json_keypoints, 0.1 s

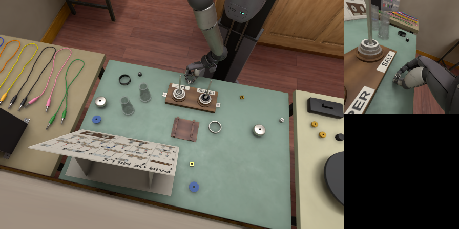R 397 -57 18, 49 9 -87, 18 -98 0, 3, tips 13 28 104, 14 50 105, 6 37 54, -8 31 51. Base. Camera 943 168 897, -35 -21 -91, -54 84 2
{"arm": {"points": [337.8, -68.1, 122.1, 394.5, -46.0, 18.0, 398.7, -68.3, 18.0], "thumb": [12.7, 28.0, 104.2], "index": [14.1, 49.9, 105.3], "middle": [5.7, 36.8, 54.2], "ring": [-8.2, 30.8, 50.6]}, "base": [0.0, 0.0, 0.000]}

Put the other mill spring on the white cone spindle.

{"arm": {"points": [337.6, -68.1, 128.8, 394.6, -47.2, 24.8, 398.3, -66.9, 24.8], "thumb": [13.6, 37.6, 101.2], "index": [15.1, 40.9, 102.3], "middle": [5.7, 36.8, 54.1], "ring": [-8.3, 31.2, 50.5]}, "base": [-0.2, 0.1, 0.000]}
